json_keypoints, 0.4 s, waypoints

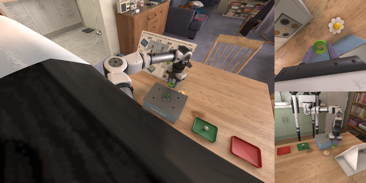R 754 161 78, -1 0 -100, -30 -95 0, 43. Base. Camera 230 47 589, 49 39 -78, 62 -78 0
{"arm": {"points": [754.2, 161.2, 198.3, 763.3, 191.1, 78.2, 744.0, 130.7, 78.4]}, "base": [0.0, 0.0, 0.000]}

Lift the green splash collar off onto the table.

{"arm": {"points": [765.6, 162.7, 140.0, 774.0, 188.6, 20.1, 757.7, 137.4, 19.9]}}
